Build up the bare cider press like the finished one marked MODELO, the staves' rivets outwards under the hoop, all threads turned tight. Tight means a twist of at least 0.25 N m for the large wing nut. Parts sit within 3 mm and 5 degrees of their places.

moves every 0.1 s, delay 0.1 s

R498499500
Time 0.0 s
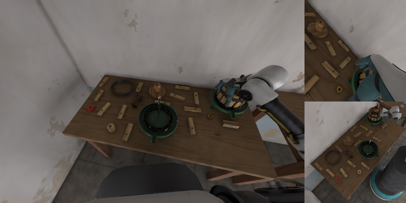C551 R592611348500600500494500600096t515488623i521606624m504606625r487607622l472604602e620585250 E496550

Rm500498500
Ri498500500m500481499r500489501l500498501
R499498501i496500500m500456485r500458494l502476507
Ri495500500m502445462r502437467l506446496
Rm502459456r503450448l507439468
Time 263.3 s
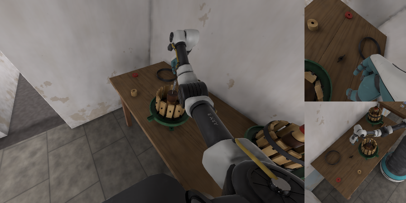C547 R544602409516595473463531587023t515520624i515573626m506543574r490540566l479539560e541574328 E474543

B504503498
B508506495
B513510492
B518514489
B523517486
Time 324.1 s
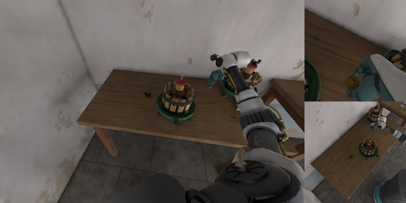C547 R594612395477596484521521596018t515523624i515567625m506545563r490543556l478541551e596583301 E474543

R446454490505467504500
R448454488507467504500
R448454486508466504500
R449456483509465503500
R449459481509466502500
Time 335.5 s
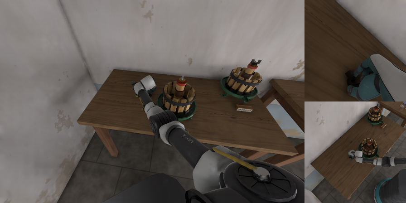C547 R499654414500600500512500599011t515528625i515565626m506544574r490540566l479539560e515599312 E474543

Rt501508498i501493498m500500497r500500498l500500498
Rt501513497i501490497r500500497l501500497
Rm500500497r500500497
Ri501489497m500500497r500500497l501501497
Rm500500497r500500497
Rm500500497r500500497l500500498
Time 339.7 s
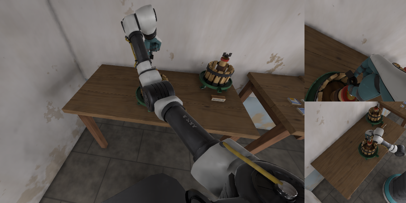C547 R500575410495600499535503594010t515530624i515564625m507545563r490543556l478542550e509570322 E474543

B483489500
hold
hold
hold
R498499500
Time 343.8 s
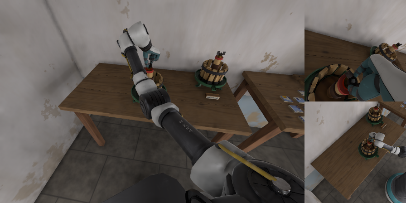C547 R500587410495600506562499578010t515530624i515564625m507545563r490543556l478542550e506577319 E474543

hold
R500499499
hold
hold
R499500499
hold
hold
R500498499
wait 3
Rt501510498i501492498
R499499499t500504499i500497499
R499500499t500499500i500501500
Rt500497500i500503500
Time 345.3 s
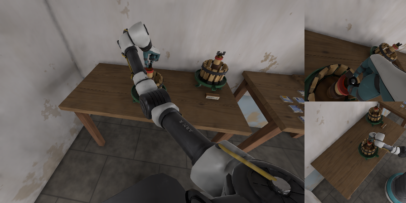C547 R500588410495600506562499578011t515528624i515564625m507545563r490543556l478542550e506577319 E474543

Rt500496500i500505500
R500499498t500494500i500506500m500498503r500498504l500498503
Rt500496500m500498507r500499503l500499503
Rm500498507r500498507l501498505
Rm500500506r500500504l501499503
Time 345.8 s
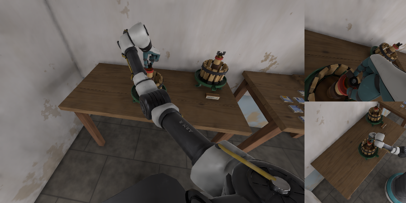C547 R500588410495600505562499578019t514522624i515571625m507543569r490542560l478540554e506578319 E474543

Rm500501505r500500504l501498503
Rr500500502l501499503
Rr500500502
hold
Rr500499501l500500501
R499497498499500499500t501490500i500510500r500499501l500500501
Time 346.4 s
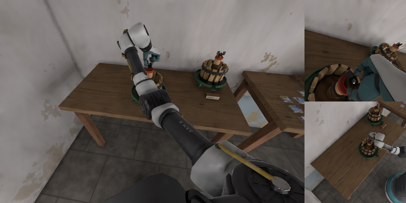C547 R500588410495600505562499578020t514522624i515571625m507543574r490541565l479539558e506578319 E474543

R499494499498500498500t501486500i500514500
R498490499498500498500r500500501
R498487499497500497500t500494500r500500501
R498487498497500497500
R498489497497500497500
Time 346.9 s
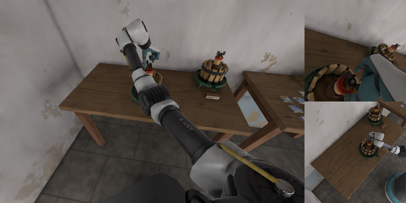C547 R500584410498600501562500578041t515509625i515585625m507544574r490540566l479539559e505571320 E474543

R497493495
R496496494
R495497493
R494497492
R493498490
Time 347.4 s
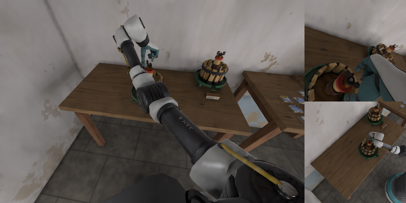C547 R498583408500600500562500578041t515508625i515585625m507544574r490540566l479539559e504571319 E474543

R490499487
R488500483
R486499481
R486499481
R488499483
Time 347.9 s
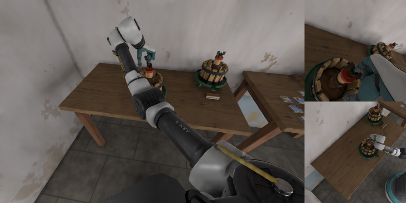C547 R493583401500600500562500578041t515508625i515585625m507544574r490540566l479539559e500576316 E474543

R488500489
R488500501500498500500
R490500512500496500500
R497498519500494500500
R506499520500494500500
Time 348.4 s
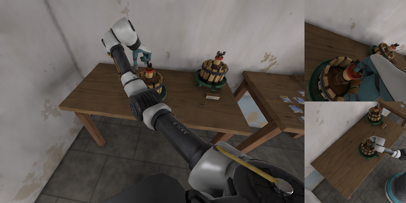C547 R488584403500600499559500581041t515508625i515585625m507544574r490540566l479539559e498573316 E474543

R516498517500494500500
R521498510501495500500
R526499501501495500500
R525499493501494500500i500503500
R522498484500494500500i499504500
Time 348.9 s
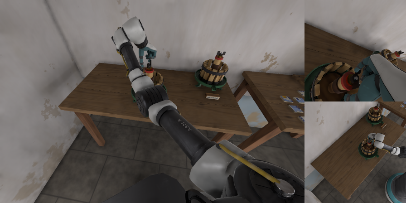C547 R497584407500600500552500585040t515508625i516583625m507544574r490540566l479539559e503573319 E474543

R515498476500495500500
R506498472500495500500
R495499473500495500500
R486498478499495499500i499498500
R479498485499495499500i499496500
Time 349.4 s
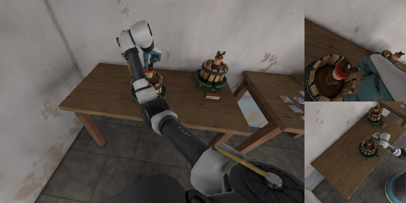C547 R500584396500600500543500590044t515508625i515590625m507544574r490540566l479539559e505586314 E474543

R476498494500494500500
R477499503500494500500i501494501
R481499512500494500500i502494501
R487499519500494500500i502495501
R496499523500494501500
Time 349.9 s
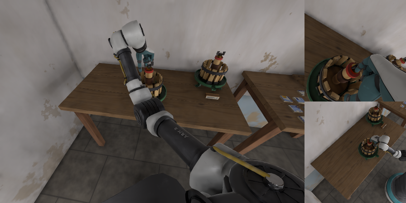C547 R491584398501600500536500593040t515508625i514583626m507544574r490540566l479539559e501584314 E474543

R507499523500494501500
R517498518500494500500i501503500
R523498511501494500500
R526498502501495500500i501505499
R526498492501495500500i500505499
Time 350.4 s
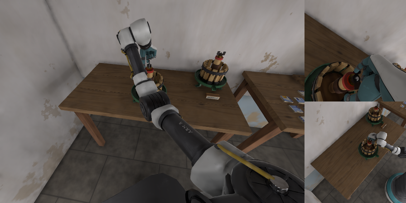C547 R498585407500600500526500597039t515509625i516581626m507544574r490540566l479539559e508580318 E474543

R522498483500495500500i499506499
R516498477500495500500
R505499473500495500500i498502500
R496499473500494500500i498499500
R486498478500494500500i498497500
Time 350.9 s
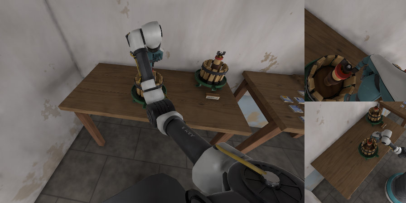C547 R503585397500600501517499598044t515508625i515591625m507544574r490540566l479539559e511590316 E474543

R480498485499494500500i499495500
R476499495499495500500i500493501
R477498504500495499500i502493501
R480499513500494500500i503494501
R487499519500494500500
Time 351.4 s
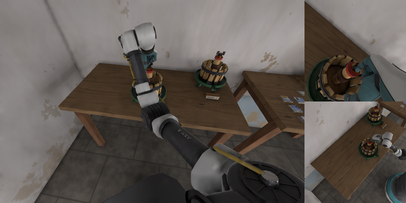C547 R494585397501600500509500600040t515508625i514582625m507544574r490540566l479539559e506588315 E474543

R498499523500494500500
R508499523500494500500i501502500
R517499519501494500500i501503500
R523498511501495500500i500505500
R527498502501495500500
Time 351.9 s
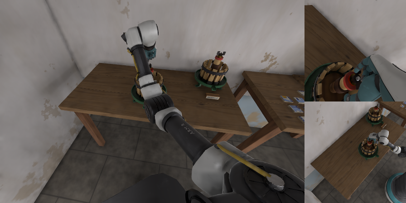C547 R498585406501600500499500600039t515509625i517581626m507544574r490540566l479539559e512584319 E474543

R526498492500495500500i499506500
R522498484500494500500i498504500
R515498477500495500500i498502499
R506498474500495500500
R495498474500495500500i499497500
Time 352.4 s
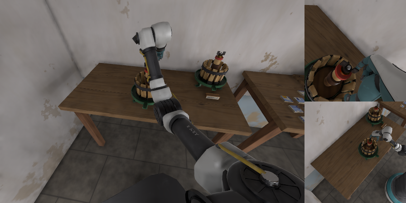C547 R507585399500600500490500600044t515508625i515590625m507544574r490540566l479539559e519591318 E474543

R486498479500494500500i499495500
R479498486500494500500i500494501
R476499495499494500500i501493501
R476499504499494500500i502494501
R481499514500494500500i502496500
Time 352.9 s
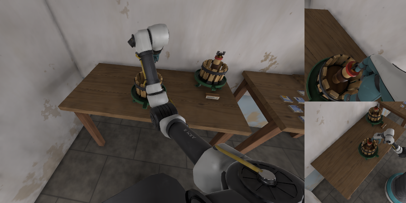C547 R499585395500600500481500598040t515508625i514583626m507544574r490540566l479539559e514592316 E474543

R488499521500494500500i502499500
R498499524500494500500i502502500
R508499523500495500500i501504500
R517498518501495500500i501505500
R523498512501495500500i500506500
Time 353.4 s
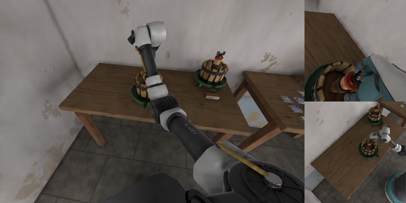C547 R499586405501600499472501596039t515509625i516581626m507544574r490540566l479539559e517585320 E474543

R527498503501494500500i499506500
R526498493500495500500
R522498484500495500500i498502499
R514498477500495500500i498500499
R505498474500494500500i498498500
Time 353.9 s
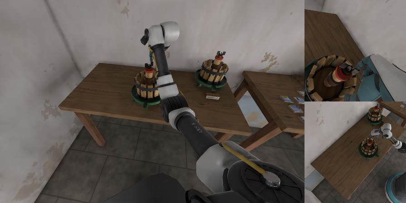C547 R509586402500600500463500593044t515508625i515590625m507544574r490540566l479539559e527589321 E474543

R495498475500494500500i499496500
R487498479500495500500i500494501
R480498486500495500500i501492501
R476498495500494500500i502492501
R477498502500494500500
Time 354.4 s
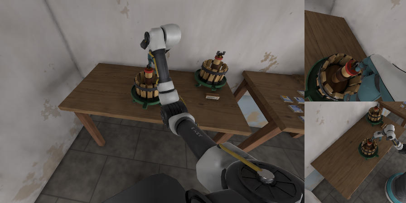C547 R505586395500600500457500590041t515508625i513585625m507544574r490540566l479539559e525593319 E474543

R485499503
R494499501
Ri501502500
Ri501503500
R499498499i501504500
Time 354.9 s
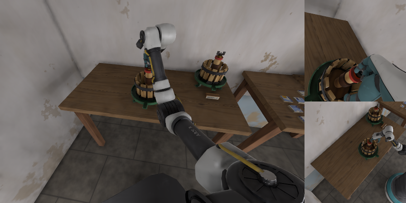C547 R500586396500600500453500588039t515509625i515581626m507544574r490540566l479539559e522591319 E474543

R496499506500498500500i500505500
R492499515499496500500i500505500
R495499523499494500500i500505500
R502499525500494501500i500506500
R513499522501495500500i500505499
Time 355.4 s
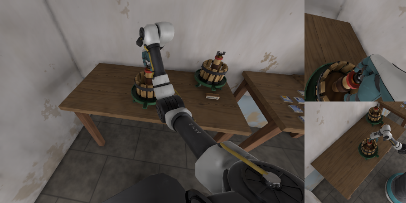C547 R499586404500600499447501585041t515509625i516585626m507544574r490540566l479539559e522585322 E474543

R521498516501495500500i499504499
R525497507500495500500
R527497498500495500500
R523498488500495500500i498500500
R518499481501494500500i498498500
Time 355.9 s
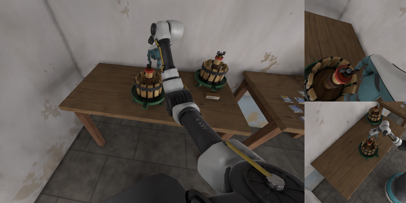C547 R508586407500600499441501581043t515508625i516590625m507544574r490540566l479539559e529582324 E474543

R509499476500494500500i499496500
R500499474500495500500i500494501
R490498477500495500500
R482498482500494500500i501493501
R476498492499494500500i502494500
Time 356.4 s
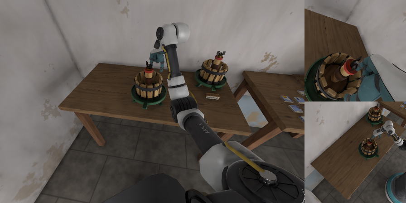C547 R509586397500600500433500575042t515508625i513586625m507544574r490540566l479539559e534590322 E474543

R474499501499494500500i502496500
R477499511500494500500
R484499518500494500500i501502500
R495499523500494500500i501504500
R504498523500494500500i501505500
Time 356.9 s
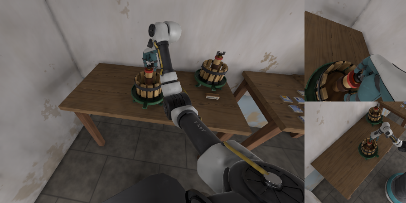C547 R501586403500600499426501568038t515509625i516580625m507544574r490540566l479539559e527582324 E474543

R507498516i500506500
R505498507i499506500
hold
Ri498504500
hold
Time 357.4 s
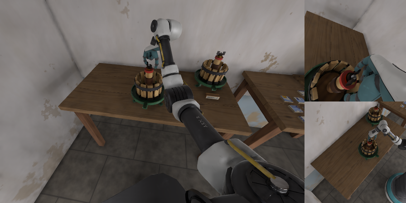C547 R502586407500600499424500565041t515509625i516586626m507544574r490540566l479539559e528578326 E474543

R500498499501500500500t500509500i499491500
R499498500501497500500t500511500i499489500
R498498501501495500500t500510500i499489500
R498498501500493500500t500509500i499489500
R499498501500493500500t500503500
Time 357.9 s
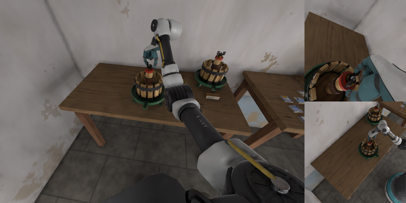C547 R502586408500600500420500561026t515520625i515578626m507544574r490540566l479539559e528576326 E474543

R498498501500492500500t500503499i500493499m500500499r500500499
R498498501501492499500t501509498i501488498m500500497r500500497l500501498
R497498501501492500500t501512498i502485497l501500497
R497498501501492500500i501488497m500500497r500500497l501500497
R498498500500493500500t500507499i500490498m500500497r500500497l501501497
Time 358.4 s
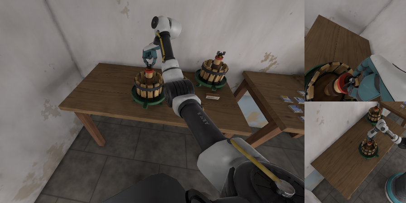C547 R500587409500600500413499550009t515530623i516566624m507544571r490540563l479539557e528571327 E474543

R498498500500494500500t501506499m500500497r500500497l500500498
Rt500503499i500495499m500500497r500500497l500500498
Rt501501500i500497500m500500497r500500497l500500498
Rt501500500i500499500m500500497r500501498
Rt501499501i500500501m500501499l500501500
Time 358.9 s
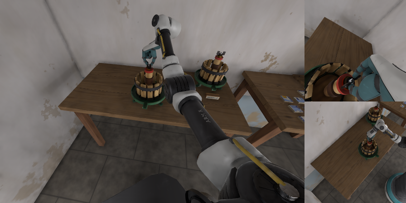C547 R500587410499600500411499545007t515532623i516564625m507544566r490541559l479540553e527568328 E474543

Rt501498501i500501500m500500501r499501501l500501501
Rt501498501m500500503r500500502l500500502
Rt500498500i499501500m499500504r500500503l500500503
Rt500498500i499501500r500499503
Rm500500503l500500502
Rt500496500i500504500m500500505r500499504l501499503
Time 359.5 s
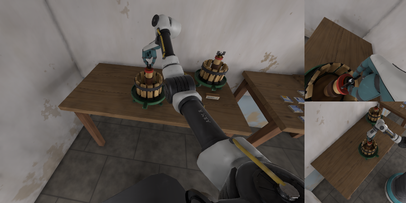C547 R500587410500600500411499545011t515529624i515566625m506544570r490540562l478540556e527568328 E474543

Rm500499504r500500502
Ri499504501m500500502r500500502l500499502
Ri499501500m500500501r500500501l500500501
hold
R500498498500503500500i500499500r500500501
R500498498500509500500i500499500
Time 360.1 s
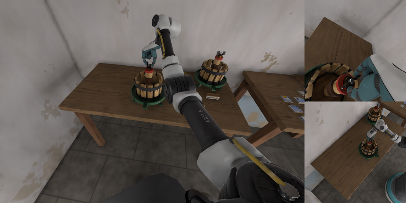C547 R500587410500600500411499546016t515525624i515570625m506543574r490540566l479539559e527568328 E474543

R500498498500515500500
R499498498500517500500
R500499498500518500500
R500498498500517500500
R500498498501518500500
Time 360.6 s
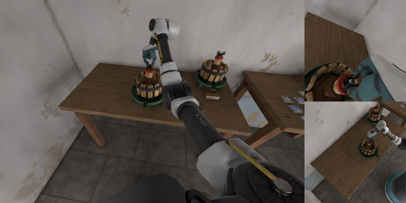C547 R500587410499600500426499567016t515525624i515570625m506543574r490540566l479539559e526576326 E474543

R500498498500517499500i500498500
R500498498500518499500t501499501
R501498498500517500500
R500499498501518500500
R501499498500517500500i499497500
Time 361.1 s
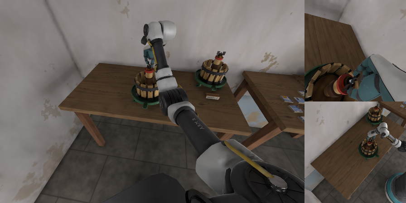C547 R500587410499600501448499585017t514524625i516570626m506543574r490540566l479539559e523581324 E474543

R500498498500518499500
R501498498500517499500
R501499498500518500500t502501500i499497499
R501499498500518500500
R501499498500518500500t503501500
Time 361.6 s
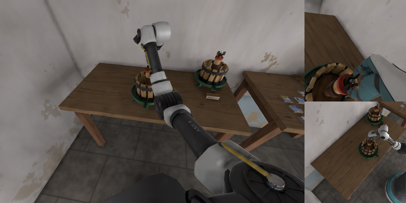C547 R500587410499600501471499596018t514524625i515570626m506543574r490540566l479539559e520583322 E474543

R501499498500517499500i499496499
R501499498500515499500t504501499
R501498498500512499500
R501498498500509500500t505502499
R501498498500507500500
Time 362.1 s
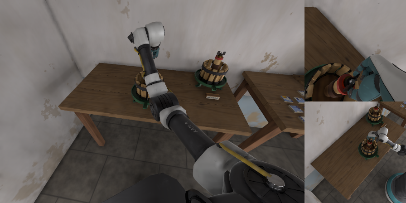C547 R500587410500600501495499600018t513524624i516569626m506543574r490540566l479539559e515583320 E474543

R502498498500506500500t506502500i498496499
R502498497500506499500t506503500
R502498497500507499500t507503500
R501498498499507499500i498495499
R502498498499507500500t508503500
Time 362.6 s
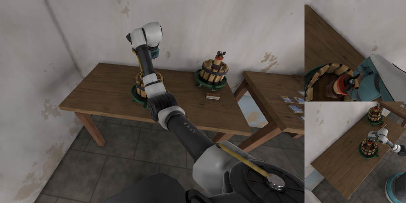C547 R500587409500600501504499600018t513524624i515570626m506543574r490540566l479539559e513583320 E474543

R502498498500507500500
R500498498501498500500t509504500i498495498
hold
Rt509504500
Rt509504500
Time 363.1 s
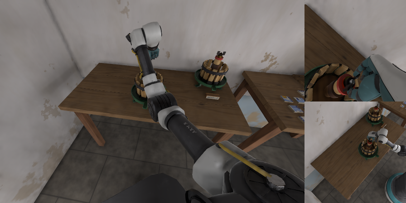C547 R500587410500600501503499600018t514524624i515569625m506543574r490540566l479539559e513583320 E474543

Ri499495499
R500497498500498499500t509493500i498506500
R500497498500493499500t509491500i498508500
R500495498500485500500t509490499i498510499
R500492498499477500500t507492499i498509499
R499485498499475500500t503495499i499506500
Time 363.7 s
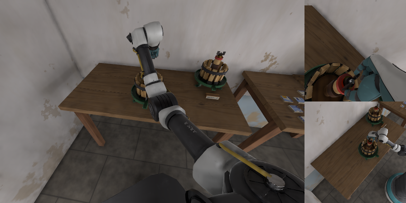C547 R500586410500600501490499599031t522515624i513578625m506543574r490540566l479539559e516582321 E474543

R499477498499480499500t495499500i501501501
R500469494500487500500t493501501i502499501
R502464487t493502501
R504462479i501499500
R506461473i500499500
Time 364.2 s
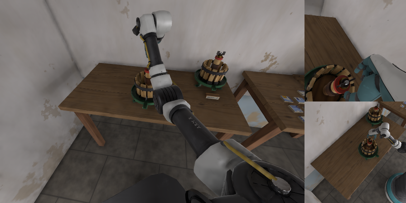C547 R500576408501600500466500594034t517513625i515580625m506543574r490540566l479539559e518576324 E474543

R506468473
R505475477
R503485485
hold
hold
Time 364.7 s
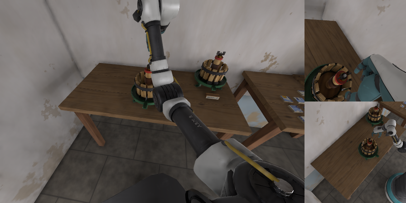C547 R503563398500600500466500594033t515514625i515579625m506543574r490540566l479539559e517574324 E474543

hold
hold
hold
hold
hold
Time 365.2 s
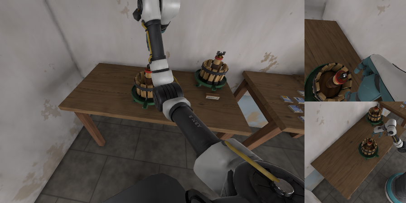C547 R503563397500600500466500594033t515514625i515579625m506543574r490540566l479539559e517574324 E474543

hold
hold
hold
hold
hold
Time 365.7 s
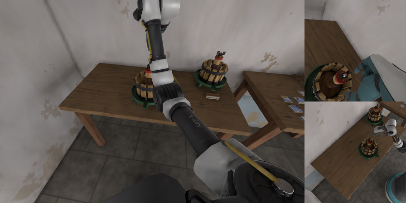C547 R503563398500600500466500594033t515514625i515579625m506543574r490540566l479539559e517574324 E474543

done
